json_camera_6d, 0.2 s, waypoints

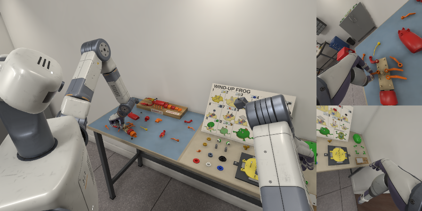R 327 166 503, 3 88 48, 96 -17 24, 96, tips 15 -12 123, 21 106 124, 4 106 125, -13 107 122, -28 104 102. L -242 139 1145, 3 88 48, 84 23 -48, 0, tips 15 -36 125, 16 -55 127, 6 -44 67, -10 -41 59, -21 -41 54. Base. Camera 685, -3 -88 -48
{"right": {"position": [0.327, 0.166, 0.503], "rotation": [-0.289, -0.447, 0.847, 0.957, -0.166, 0.238], "gripper": 0.096, "thumb": [0.015, -0.012, 0.123], "index": [0.021, 0.106, 0.124], "middle": [0.004, 0.106, 0.125], "ring": [-0.013, 0.107, 0.122], "little": [-0.028, 0.104, 0.102]}, "left": {"position": [-0.242, 0.139, 1.145], "rotation": [0.536, -0.417, 0.734, 0.844, 0.234, -0.483], "gripper": 0.000, "thumb": [0.015, -0.036, 0.125], "index": [0.016, -0.055, 0.127], "middle": [0.006, -0.044, 0.067], "ring": [-0.010, -0.041, 0.059], "little": [-0.021, -0.041, 0.054]}, "base": [0.000, 0.000, 0.000]}

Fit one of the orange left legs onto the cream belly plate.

{"right": {"position": [0.327, 0.166, 0.503], "rotation": [-0.289, -0.448, 0.846, 0.957, -0.166, 0.238], "gripper": 0.096, "thumb": [0.015, -0.012, 0.123], "index": [0.021, 0.106, 0.124], "middle": [0.004, 0.106, 0.125], "ring": [-0.013, 0.107, 0.122], "little": [-0.028, 0.104, 0.102]}, "left": {"position": [-0.242, 0.138, 1.145], "rotation": [0.536, -0.417, 0.734, 0.844, 0.234, -0.483], "gripper": 0.002, "thumb": [0.015, -0.032, 0.125], "index": [0.016, -0.060, 0.126], "middle": [0.006, -0.044, 0.067], "ring": [-0.010, -0.040, 0.060], "little": [-0.021, -0.040, 0.054]}, "base": [0.000, 0.000, 0.000]}
